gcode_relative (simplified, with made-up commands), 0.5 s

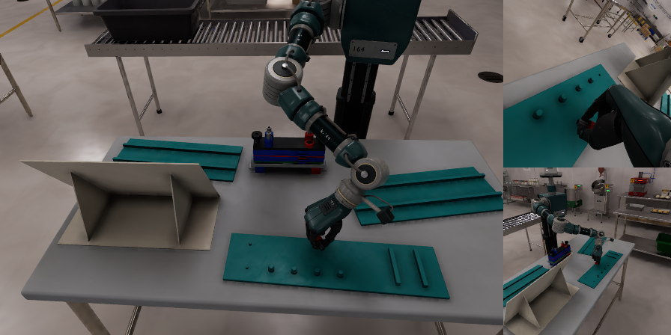R 648 -31 42, 0 0 -100, 55 -84 0, 1, tips 15 34 124, 16 56 126, 7 44 64, -10 41 57, -22 41 52. Base. Camera 1182 -19 751, -71 -24 -66, -29 96 -4

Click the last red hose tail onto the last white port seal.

G91 G1 X-0.5 Y-0.4 Z-0.8 A0.4 B-0.1 C52.5 S0.1
M100 (middle) 0.0 1.1 -0.7
